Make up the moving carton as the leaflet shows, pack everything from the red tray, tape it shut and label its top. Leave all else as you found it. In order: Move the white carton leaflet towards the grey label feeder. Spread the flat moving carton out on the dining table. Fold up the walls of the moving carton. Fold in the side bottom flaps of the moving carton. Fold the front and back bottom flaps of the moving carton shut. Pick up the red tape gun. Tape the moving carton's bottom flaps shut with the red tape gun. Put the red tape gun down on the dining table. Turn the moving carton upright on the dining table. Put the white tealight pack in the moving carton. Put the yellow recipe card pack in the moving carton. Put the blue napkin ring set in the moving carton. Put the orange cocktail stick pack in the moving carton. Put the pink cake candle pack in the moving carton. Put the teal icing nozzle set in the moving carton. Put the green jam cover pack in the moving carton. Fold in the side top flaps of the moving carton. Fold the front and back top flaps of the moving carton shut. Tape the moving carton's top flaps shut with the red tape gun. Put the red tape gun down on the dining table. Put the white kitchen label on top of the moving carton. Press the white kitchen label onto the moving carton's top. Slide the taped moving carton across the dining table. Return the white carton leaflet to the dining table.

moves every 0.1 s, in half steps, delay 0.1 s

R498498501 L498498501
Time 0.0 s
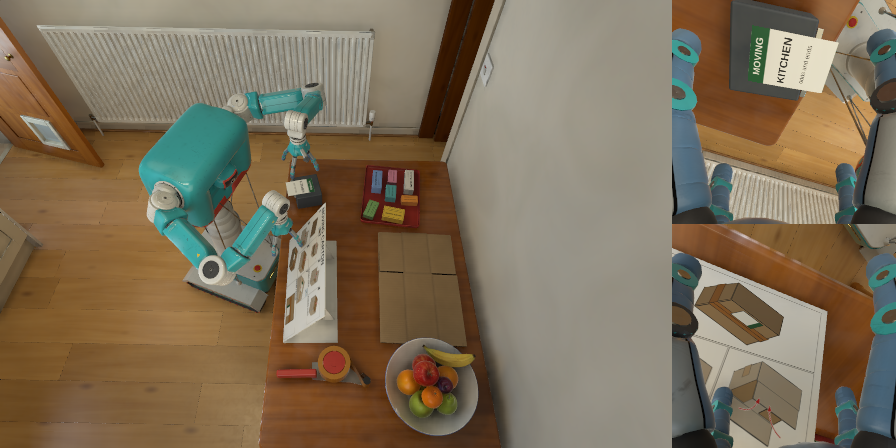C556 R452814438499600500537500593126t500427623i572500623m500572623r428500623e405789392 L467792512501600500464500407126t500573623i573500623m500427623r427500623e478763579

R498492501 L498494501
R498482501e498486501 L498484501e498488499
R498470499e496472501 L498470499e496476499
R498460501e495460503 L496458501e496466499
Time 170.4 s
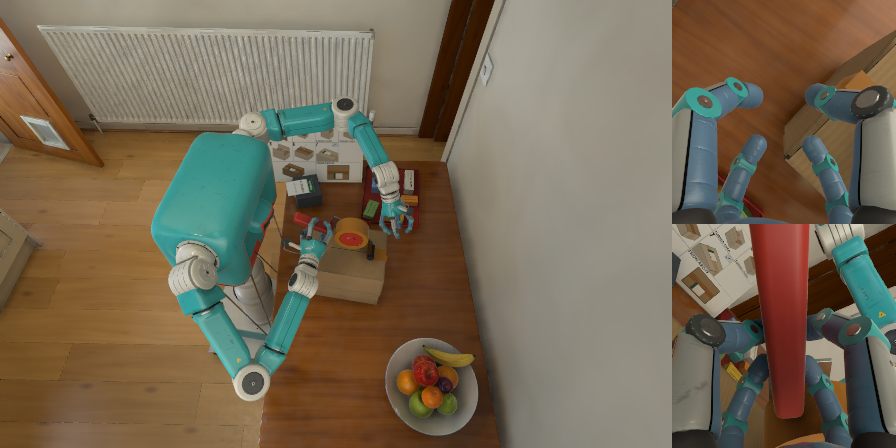C556 R487765420518501598594471483029t500481621i521500622m500523622r481500621e443782307 L555780427529587459477465409043t500529623i528500623m500472623r471500623e507731514

R491498502t500526482i464503473r536503473 B466501496
Ri464503473r536503473 B455502492
Ri464503473r536503473 B447502493
Ri464503473r536503473 B442502494
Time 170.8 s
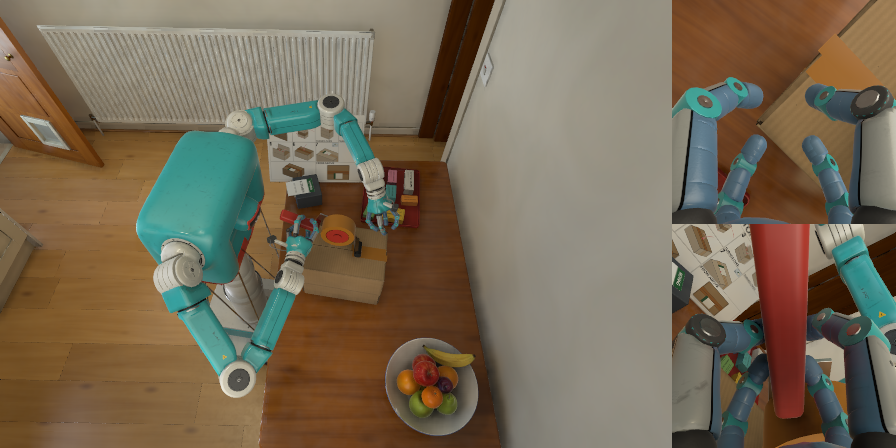C556 R473765423517501598594471484028t500481621i521500622m500523622r481500621e431782309 L541780431529587460478465409043t500529623i528500623m500472623r471500623e494731517

Ri464503473r536503473 B440502495
Ri464503473r536503473 B442502497
Ri464503473r536503473 B447502498
Ri464503473r536503473 B456502498
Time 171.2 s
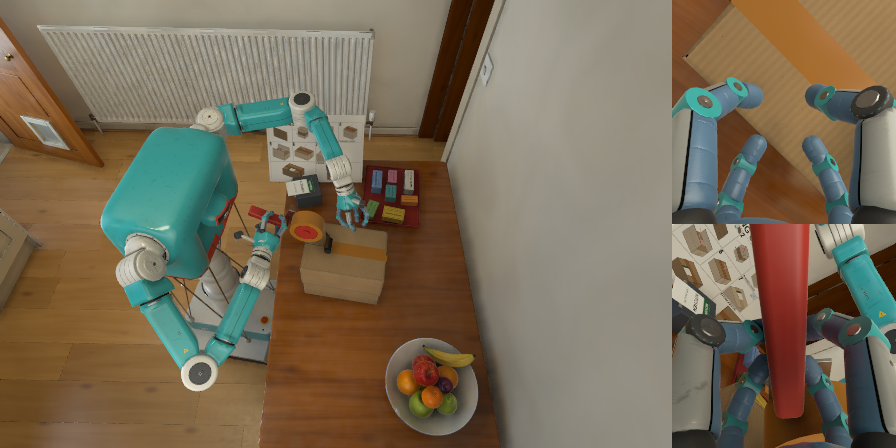C556 R448765427518501598594471483028t500481621i521500622m500523622r481500621e405782313 L516780434529587459478465409043t500528623i528500623m500472623r471500623e469731520

Ri464503473r536503473 B468502499
Ri464503473r536503473 B481502500
Ri464503473r536503473
Ri464503473m500459461r536503473
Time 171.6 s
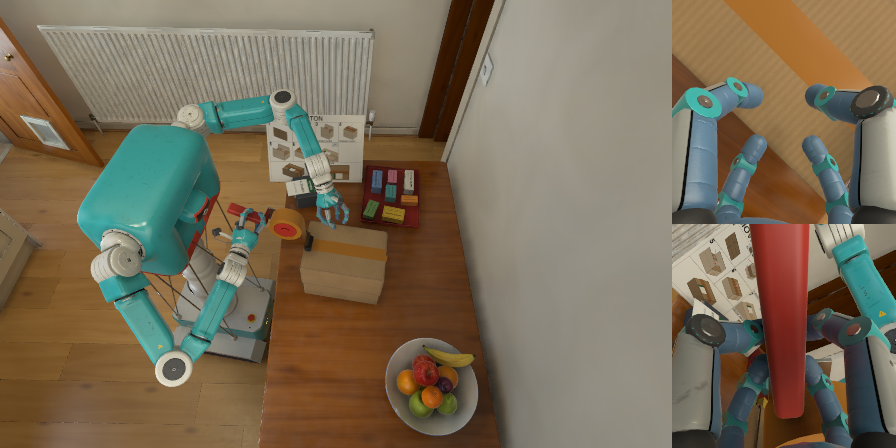C556 R433765429519501598594471482028t500481621i521500622m500523622r481500621e390782315 L502780436529587459477465409043t500529623i528500623m500472623r471500623e456731522

Ri464503473r536503473 L502500501
Ri464503473r536503473
Rt500525482i464503473r536503473
Ri464503473r536503473
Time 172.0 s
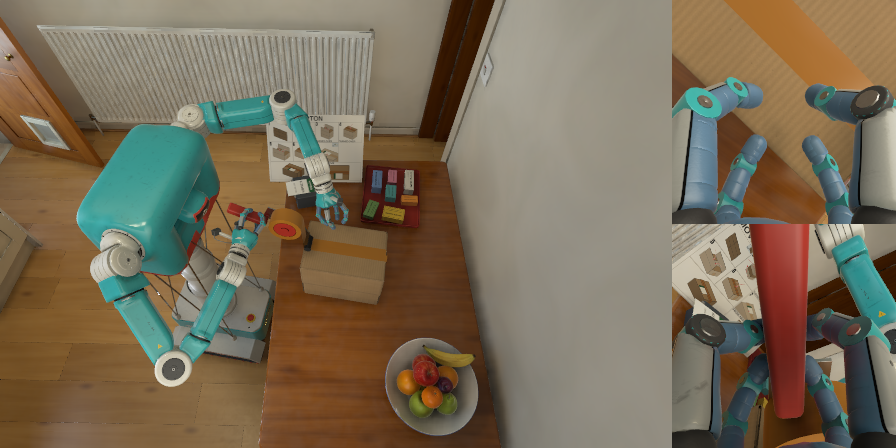C556 R433765429519501598594471483028t500481621i521500622m500523622r481500621e390782315 L502780436529587459477465409043t500528623i528500623m500472623r471500623e455731522

Ri464503473r536503473
Ri464504473r536503473
Ri464504473r536503473
Ri464504473r536503473
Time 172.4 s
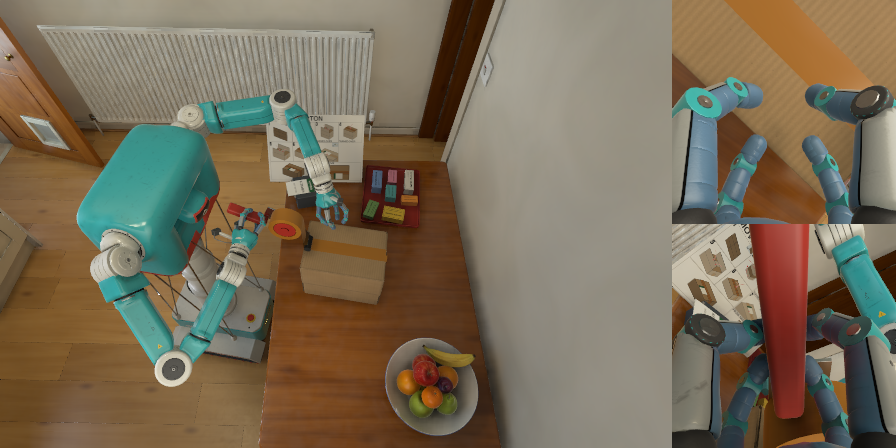C556 R433765429519501598594471483029t500481620i521500622m500523622r481500621e390782315 L502780436529587459477465409043t500528623i528500623m500472623r471500623e455731522

R500496500500500500500i464504473r536503473 L499508498 B500500500
Ri464504473r536504473 L498530493
R494498500500500500500i464504473r536504473 L496546491
R482502504499500496500t500525483i464504473r536504473 L496544493
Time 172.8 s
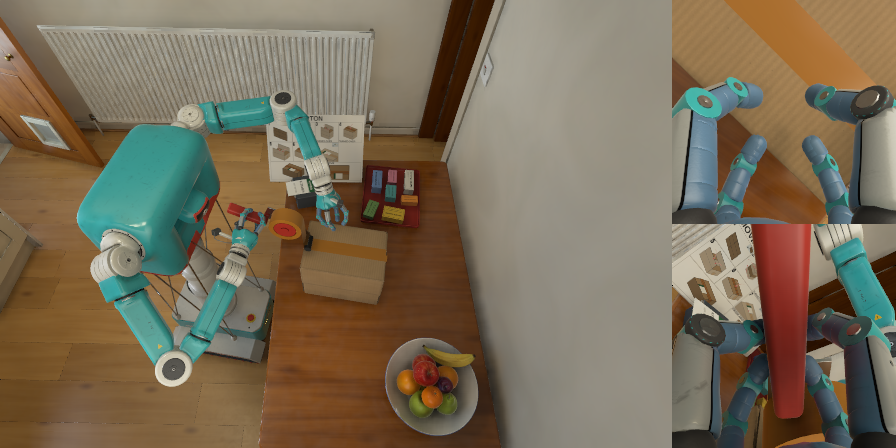C556 R434765429519501598594470483028t500481620i521500622m500523622r481500621e390782315 L502785435529587459477465409043t500529623i528500623m500472623r471500623e456734521

R474506505500500494500i464504473r536504473 L497534497
R472506505498498491500i464504473r536504473 L496528499
R470510504498498491500i464504473r536504473 L496520499500498500500
R463514507499500489500i463504473r536504473 Lm500498501r499500501
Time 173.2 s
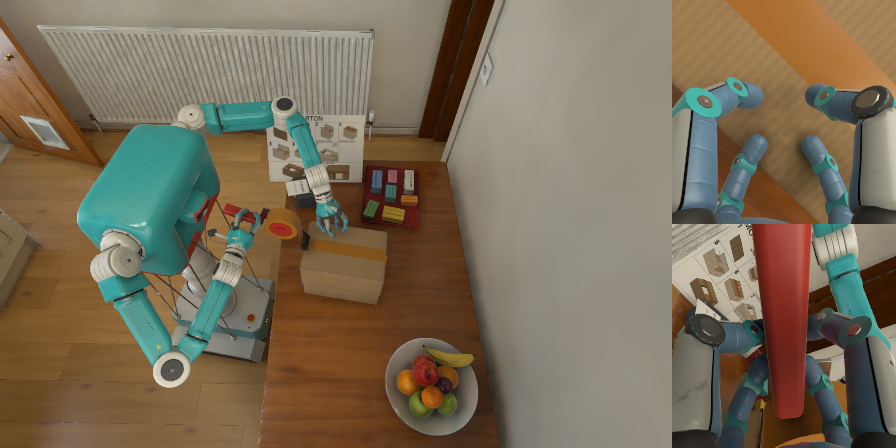C556 R428767430518501598592465484028t500481620i521500622m500522622r480500621e387783315 L502791434529586459477465409042t500528623i528500623m500474622r473500622e456737521

R461516508497500487500i463504473r536504473 L498516501m500496502
R459516507498500483500i463504473r536504472 Lm500495502r497500502
R465518507498500483500i463504473r536504472 Lm500494502r496500502
R478524504497500487500i463504473r536504472 Lm500493503r495500503
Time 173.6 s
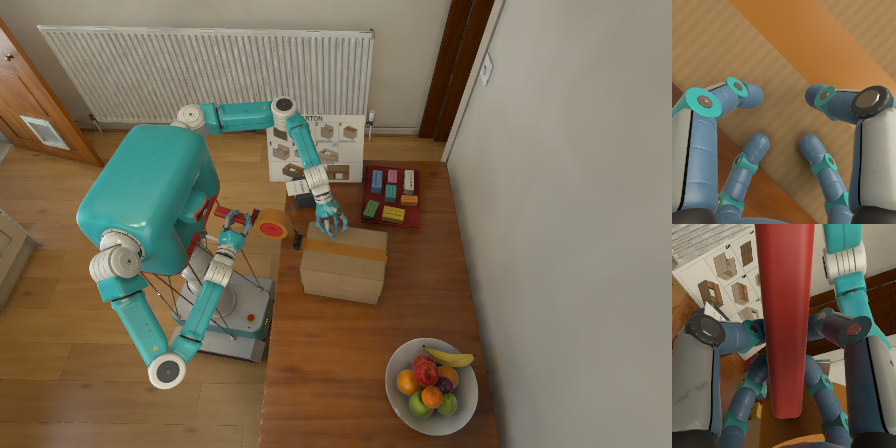C556 R420772431518500598589457484028t500481620i521500622m500522622r480500621e382786314 L502792434530586459478465409040t500528623i528500623m500475622r474500622e456737521

R489528503497500487500i463504473r536504472
R493528502497500487500i463504473r536504472e498492493 Lm500492503r494500503
R494528500498500485500i463504473r536504472 Lm500491503r493500503
R496530501496500484500i463504473r536504472 Lm500490503
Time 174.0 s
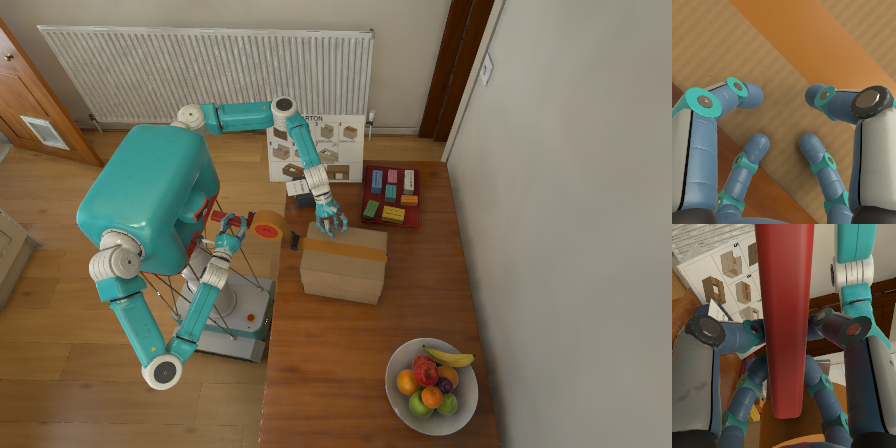C556 R417778432518500598585449485028t500481620i521500622m500522622r480500621e380786313 L502791434530586459478465409040t500528623i528500623m500475622r474500622e456737521

R500528500497500487500i463504473r536504472 Lm500489503r492500503
R511520499499500489500i463504473r536504472 Lr491500503
R518518496498500491500i463504473r536504472 Lm500488504
R519516497496500491500i463504473r537504472 Lm500487504r490500504
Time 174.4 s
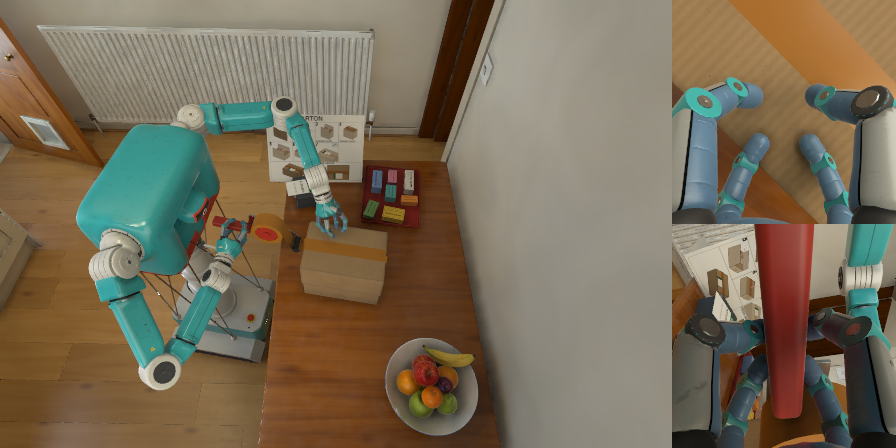C556 R418784432518500598581443485028t500481620i521500622m500522622r480500622e377789315 L502791434529586459478465409040t500528623i528500623m500475622r474500622e456737521

R518512496498500491500i463504473r537504472 Lm500486504r489500504
R511504499i463504473r537504472 Lm500485504
Ri463504473r537504472 Lr488500503
Ri463504472r537504472 Lm500484503r487500503
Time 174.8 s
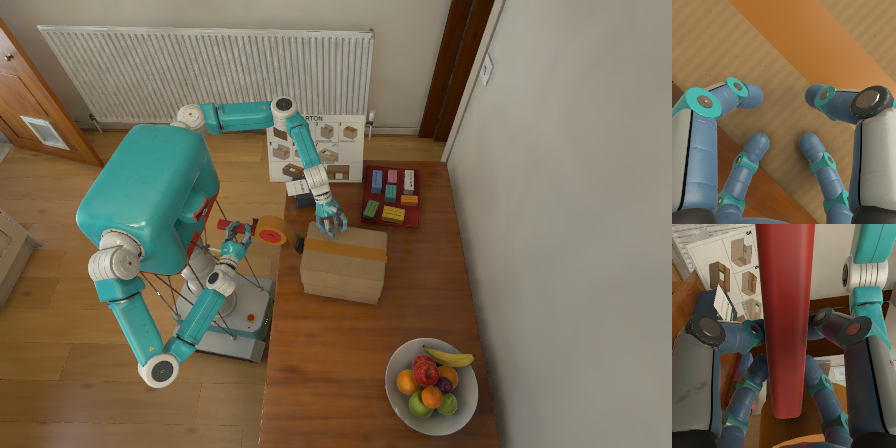C556 R420787431518500598579441486028t500481620i521500622m500522622r480500622e375792317 L501791434530586459478465409040t500528623i528500623m500475623r474500623e456737521

Ri463504472r537504472 Lm500483503
Ri463504473r537504473 Lr486500503
R509498498i463504473r537504473 Lm500482503
R509504498i463504472r537504472 Lm500481503r485500503
R509516498i463504473m500460461r537504472 Lr484500503
R506524500i463504473r537504472 Lm500480503
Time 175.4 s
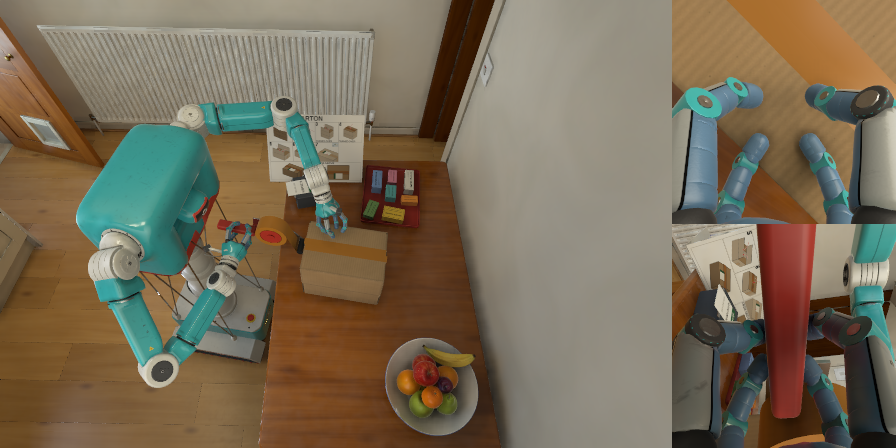C556 R420788431518500598579441486027t500481620i521500622m500522622r480500622e375793317 L501791434530586459478465409041t500528623i528500623m500474623r474500623e456737520

R506528500t500524484i463504473r537504472 Lr484500503
R511512499500502500500i463504473r537504472 Lm500480503r484500503
R519476497501502513500i463504473r537504472 Lm500480503r483500503
R528450495502500521500i463504473r537504472 Lm500480503
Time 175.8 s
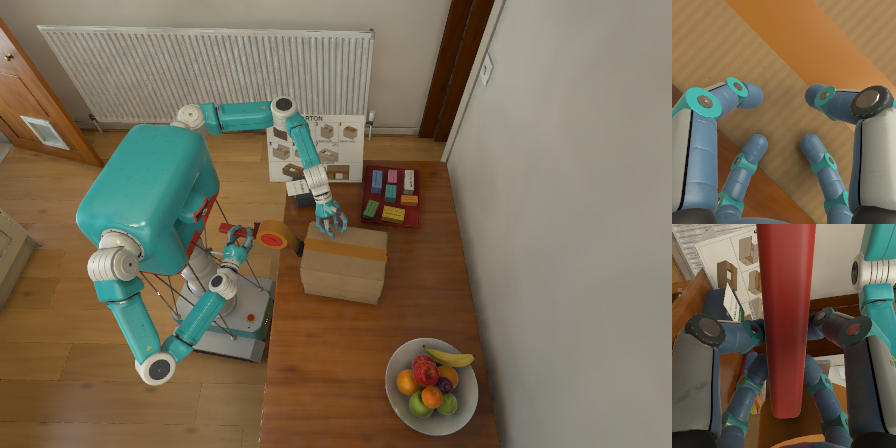C556 R420792431518500598580442486027t500481620i521500622m500522622r480500622e371797320 L501791434530586459478465409042t500528623i528500623m500473623r473500623e456737520

R533444494503500526500i463504472m500459460r537504471 Lm500480503
R535444493503502526500i463504473m500460461r537504472e555448480 Lr484500502
R539444494504502524500i463504473r537504472e552448483 Lm500480503
R541446493504502524500i463504472r537504471e547452488
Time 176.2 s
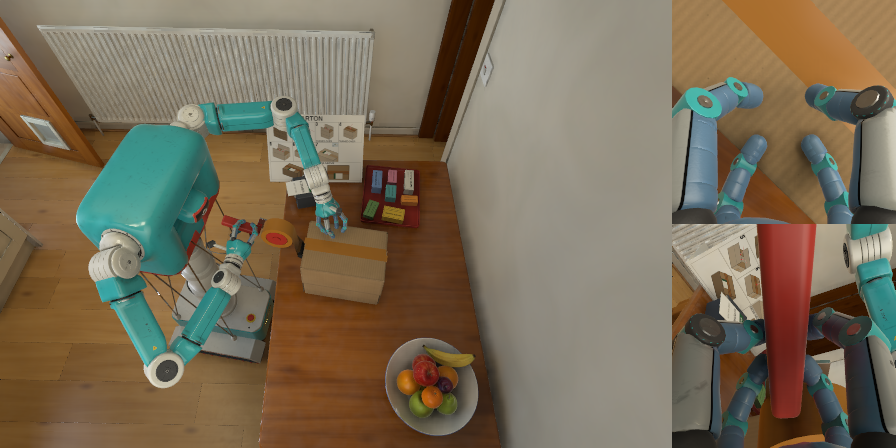C556 R425782430517501598591462484027t500481620i521500622m500522622r480500622e382787315 L502791434530586459478465409043t500528623i528500623m500472623r472500623e456737520

R544450491504502522500i463504472m500460460r537504471e539458492 Lm500480503
R548452492504500522500i463504472m500459459r537504471e536464497 Lr484500503
R550452493504500522500t500525483i461500468m500461469r538500468
R552456491504502524500 L499520504r485500503
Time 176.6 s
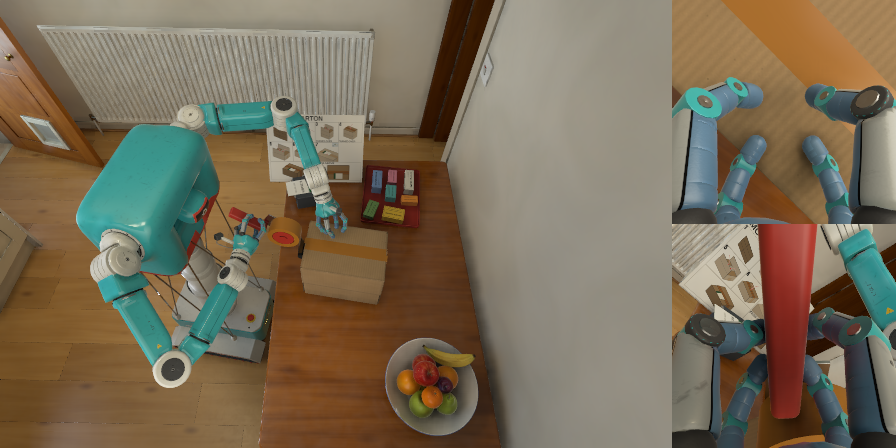C556 R434772429517501599597485483027t500481620i521500622m500521621r479500622e392777313 L502791434530586459478465409044t500528623i528500623m500471623r471500623e456737520

R554460492504502522500
R555462490504502522500
R556464491502500521500 Lm500480503
R550472491502500515500
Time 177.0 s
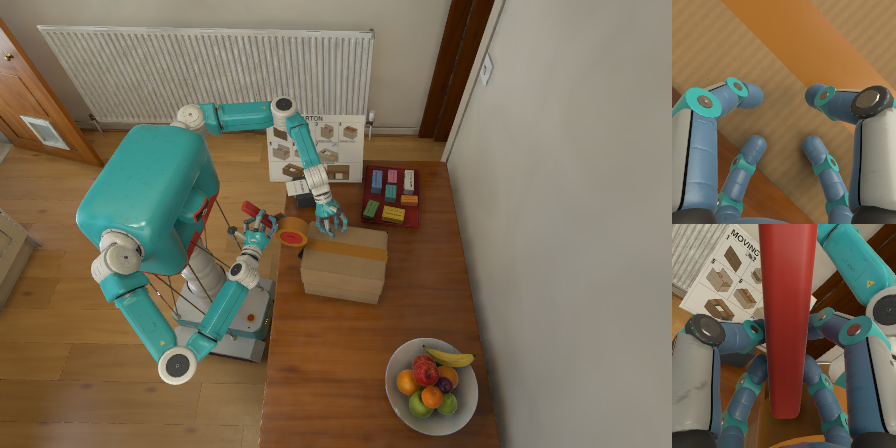C556 R444764427517501598598509483027t500481620i521500622m500521621r480500622e398771314 L502791434530586459478465409044t500528623i528500623m500471623r471500623e456737520

R531484494501502502500
Lr486500503
hold
hold
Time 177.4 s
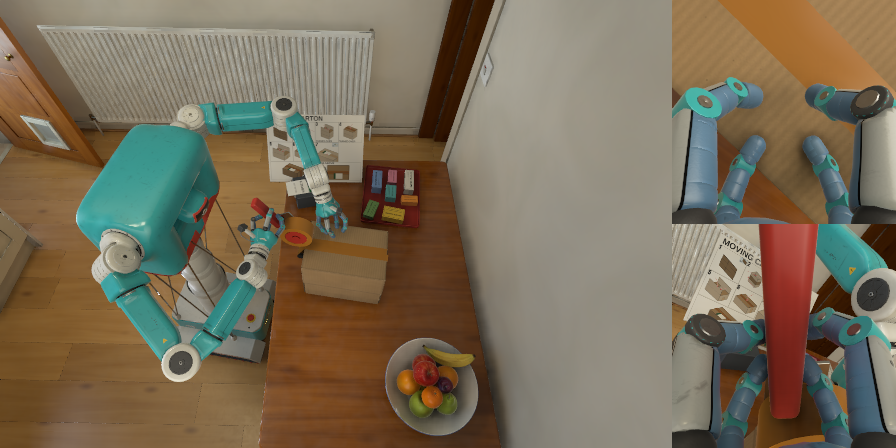C556 R449761426517501599596521483027t500481620i521500622m500521621r479500622e400769315 L502791434530586459478465409045t500528623i528500623m500471623r470500623e456737520

R475490491 L495490509
R445484481 L494460515499500504500r487500503
R446482454 L490448520494498507500m500487501r492500501
R464484428e427502455 L488450528489498509500m500507499r508500498
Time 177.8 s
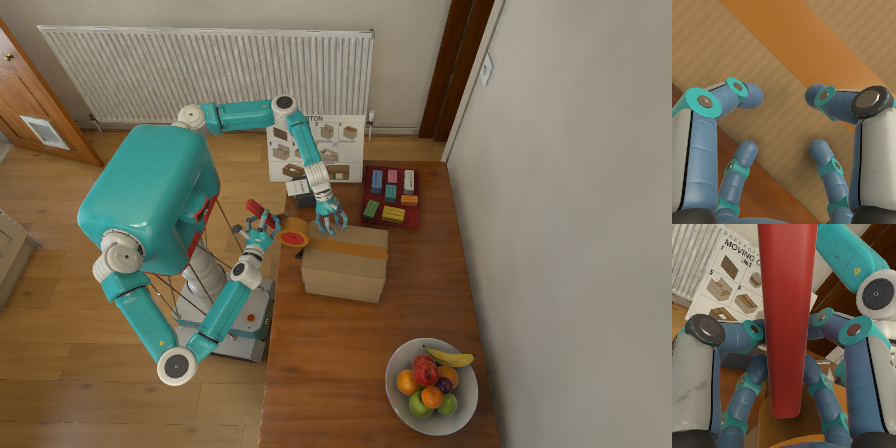C556 R442759423517501598597518483027t500481620i521500622m500521622r480500622e393767309 L501786436528587459479464409061t500528623i528500623m500455626r459500626e455734524

R476488413 L487468534488496515500m500516498r512500497
R483488410 L488480536484494521500m500516498
R484486413 L487486540482494522500m500510498r506500499
R483492419497500497500e432512482 L487490542482494520500
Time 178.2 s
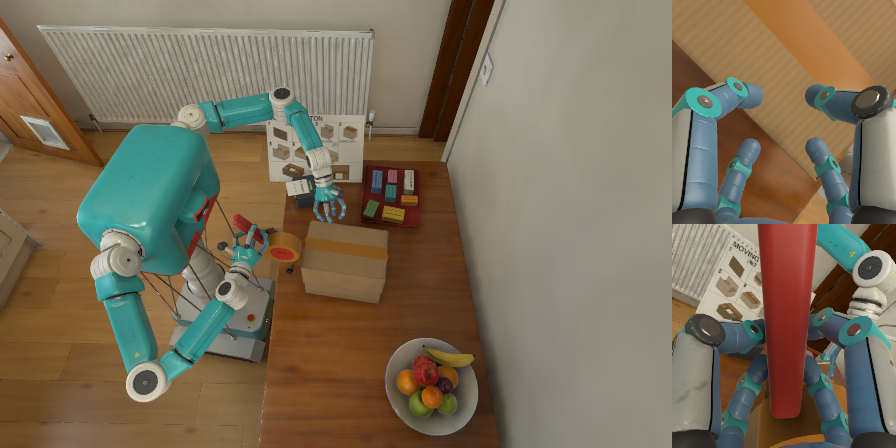C556 R438758407518501598597517482027t500481620i521500622m500521622r480500622e380768302 L499780442520585452486454412049t500528623i528500623m500467624r468500624e453734531

R482520445485496488500e453508489 L485494541484496521500
R484552475471492476500e479494492 L485496541484496521500
R487566486464490472500 L485498541482494520500
R485568486462488471500 L483502541482494522500
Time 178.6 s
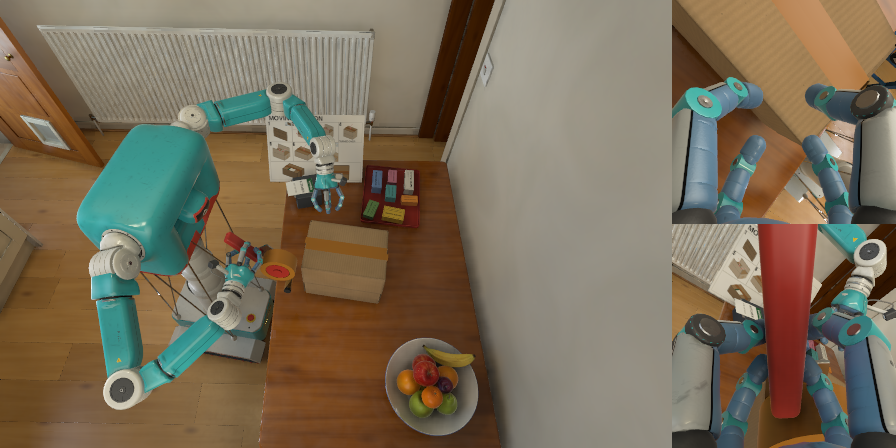C556 R434763395515511598598507484027t500481620i521500622m500521622r480500622e370768299 L496779451510581442497442419044t500528623i528500623m500471623r471500624e449737541

R482568481462486473500 L479502538484494521500
R484568477461486475500 L478506535484494521500
R487566472461486475500 L477510533482494520500
R486566467461484475500 L475514532482494520500
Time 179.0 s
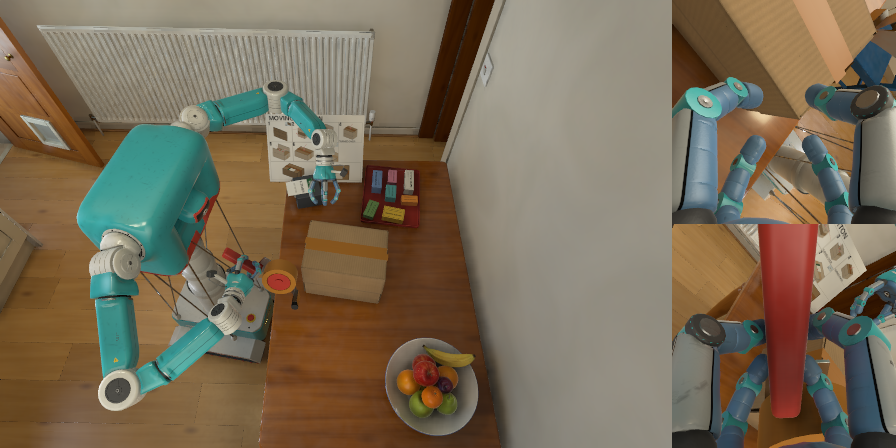C556 R431781390509539592599483497027t500481620i521500622m500521622r480500622e368764297 L491781460499572431513431428044t500528623i528500623m500471623r471500624e443743552

R485566463461484477500 L472518528484496521500
R487566457460484479500 L471520523484496522500
R488564453462482481500 L471522521482494520500
R487560449459482483500 L470524519482494520500
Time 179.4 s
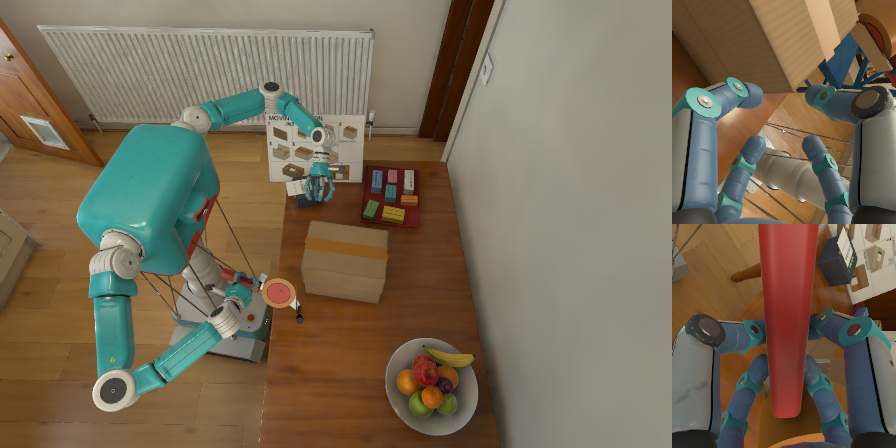C556 R428795382506559580595471514027t500481620i521500622m500521622r480500622e367761296 L486785465492563423525426437044t500528623i528500623m500471623r471500624e439748557

R488556445459482483500 L469524514482494520500
R487554441459480483500 L470526512484494521500
R489550435459480485500 L470528512484496522500
R489546433460480487500 L470526512482496520500
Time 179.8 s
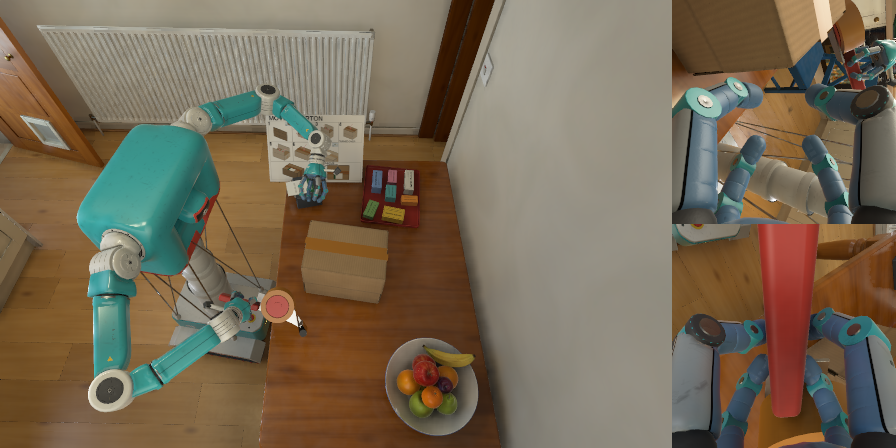C556 R425811367503582557586469540027t500481620i521500622m500521622r480500622e366757294 L478791468487550414541424450044t500528623i528500623m500471623r471500624e431757562

R490542429459480491500i462500469m500461467 L470528512482494520500
R489538427459480491500 L468528512482494520500e474528514
R490532423459480491500 L470528512482494520500e475530510
R488526422458480493500 L470526511484494521500
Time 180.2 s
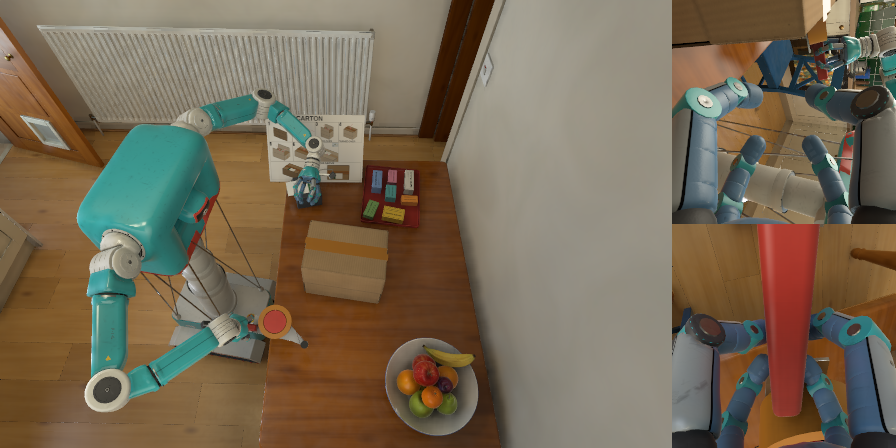C556 R423821351501595530577480561027t500481620i521500622m500522622r480500622e365754294 L472798470484535408555425462044t500528623i528500623m500471623r471500624e425764565

R489522420458480495500 L470526511484494521500
R489516425460482495500 L470526511484496521500
R494506455476490496500 L481514507489498511500
R498498485
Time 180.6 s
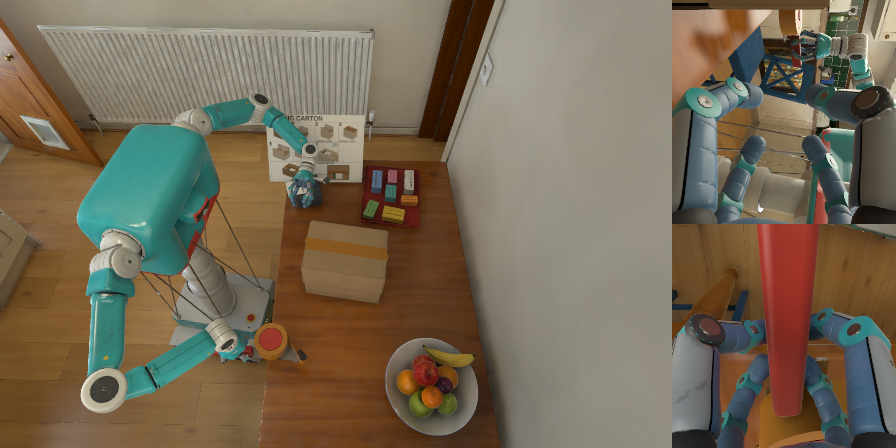C556 R421827334501600501567499574027t500481620i521500622m500522622r480500622e364751293 L466803473483522404567431473044t500528623i528500623m500471623r471500624e420770566

R498496499499500498500 L498498499500500500500
hold
hold
hold
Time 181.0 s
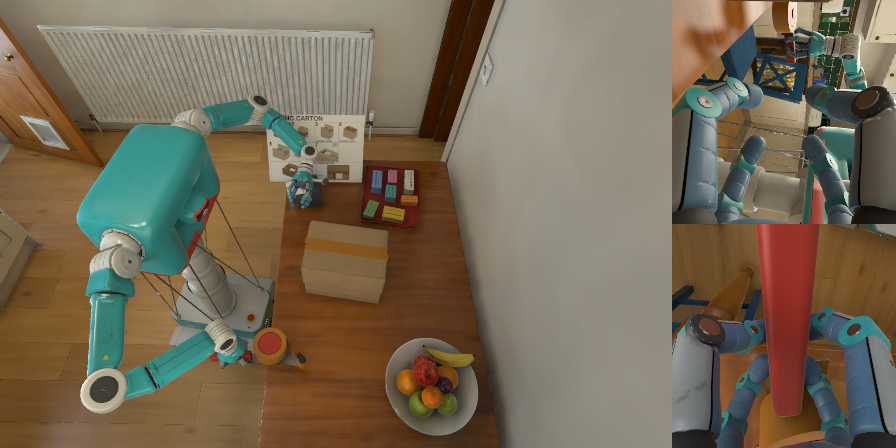C556 R421827333501600499567500575027t500481620i521500622m500522622r480500622e364752293 L466803473483521404567431473044t500528623i528500623m500471623r471500624e420770566

hold
hold
hold
R498496501503500497500
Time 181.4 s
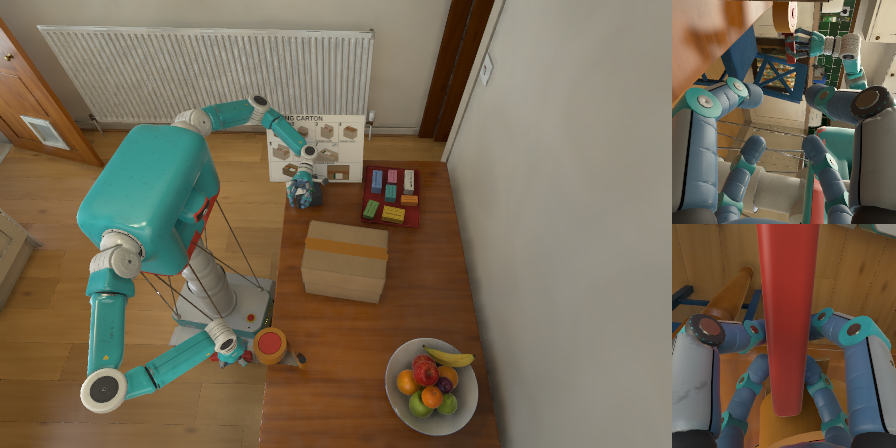C556 R421827333501600499567500575027t500481620i521500622m500522622r480500622e364752293 L466803473483521404567431473044t500528623i528500623m500471623r471500624e420770566

hold
hold
hold
hold
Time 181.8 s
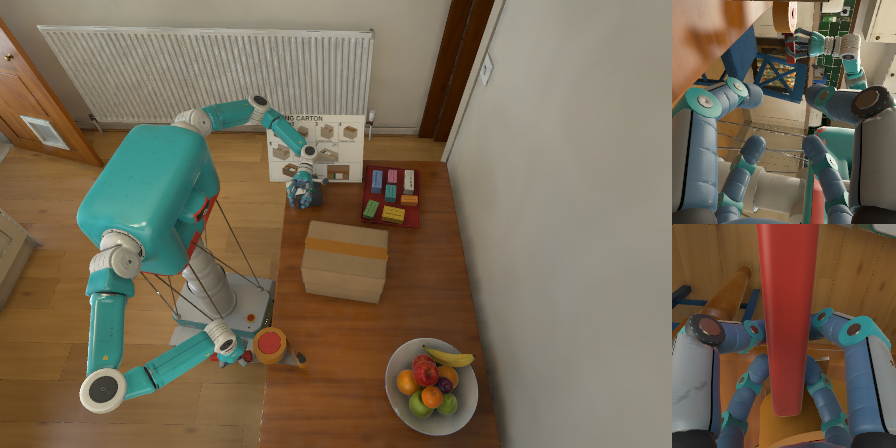C556 R420827333501600500567499575027t500481620i521500622m500522622r480500622e364752293 L465803473483521404567431473044t500528623i528500623m500471623r471500624e420770566

hold
B501500500
hold
R500494500 B502500500
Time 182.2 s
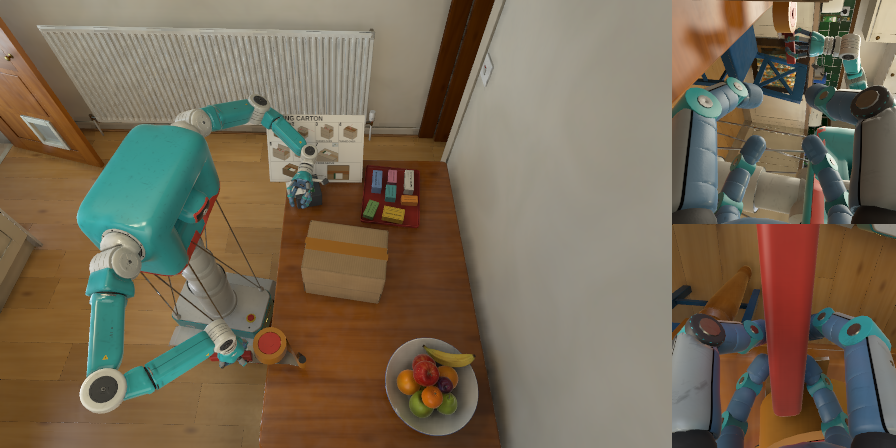C556 R421827333501600500567499575027t500481620i521500622m500522622r480500622e364751293 L466803473483521404567431473044t500528623i528500623m500471623r471500624e420770566

hold
B502500500
B503500500
B503500500
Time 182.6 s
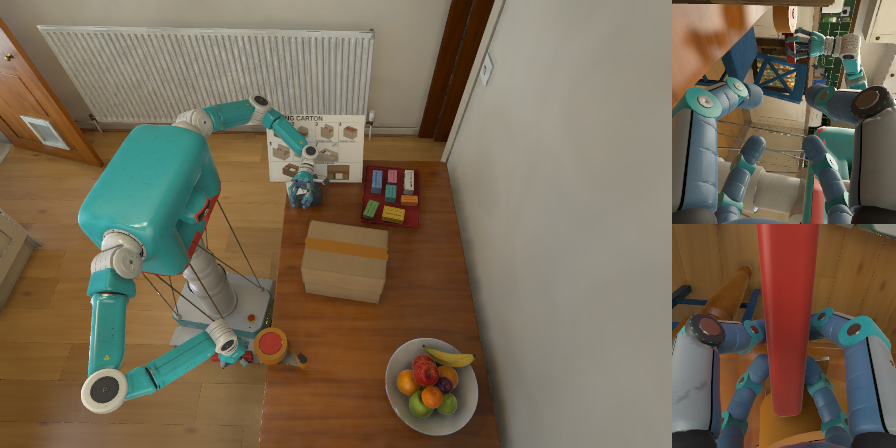C556 R421827333501600500567499575027t500481620i521500622m500522622r480500622e365751293 L466803472483521404567431473044t500528623i528500623m500471623r471500624e421770566

B504500500
B504500500
B504500500
B504500500
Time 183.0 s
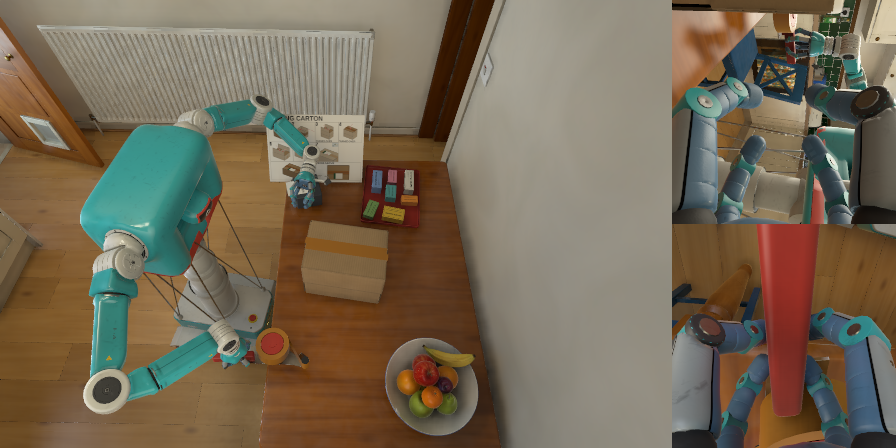C556 R423827333501600500567499575027t500481620i521500622m500522622r480500622e367751293 L468803472483521404567431473044t500528623i528500623m500471623r471500624e423770565

B505500500
B505500500
B505500500
B505500500
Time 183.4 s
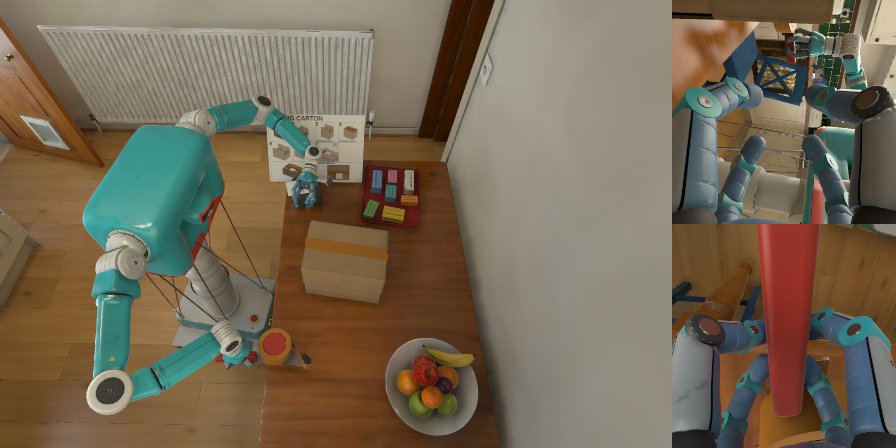C556 R425827332501600500567499575027t500481620i521500622m500522622r480500622e369751292 L470803472483521404567431473044t500528623i528500623m500471623r471500624e425770565

B505500500
B505500500
B506500500
Rt500524484i462501470m500460466r539501467 B506500500
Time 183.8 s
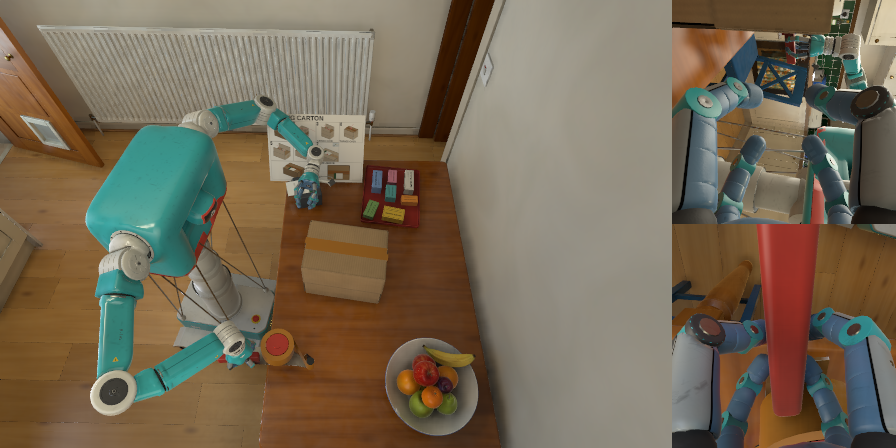C556 R427827332501600500567499575027t500481620i521500622m500522622r480500622e371751292 L472803471483521404567431473044t500528623i528500623m500471623r471500624e427770565

B505500500
B505500500
B505500500
B505500500
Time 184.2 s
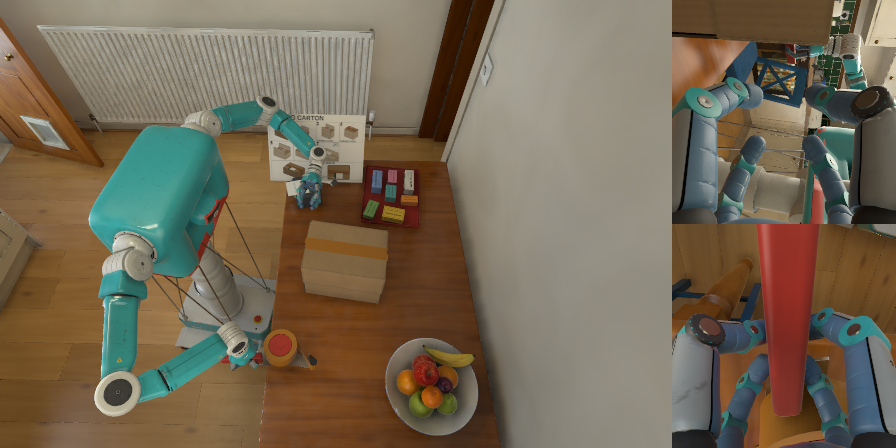C556 R429827331501600500567499575027t500481620i521500622m500522622r480500622e373751291 L474803471483521404567431473044t500528623i528500623m500471623r471500624e429770564

B505500500
B505500500
B505500500
B504500500
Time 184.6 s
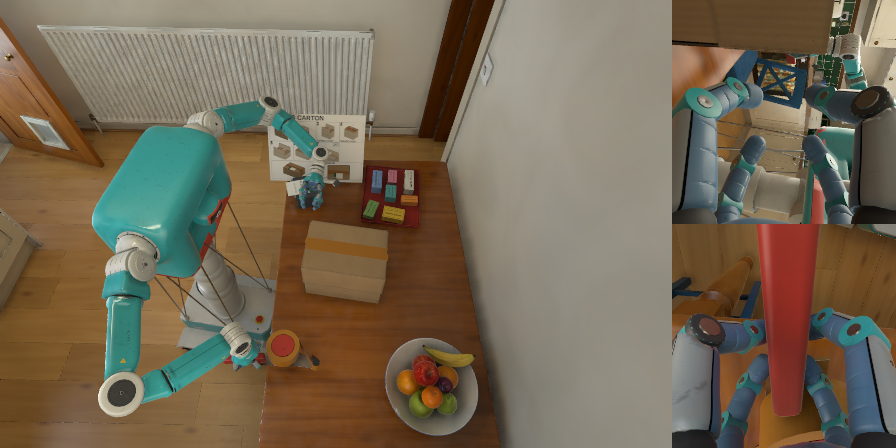C556 R432827331501600500567499575027t500481620i521500622m500522622r480500622e375751291 L477803471483521404567431473044t500528623i528500623m500471623r471500624e431770564

B504500500
B504500500
B503500500
B503500500
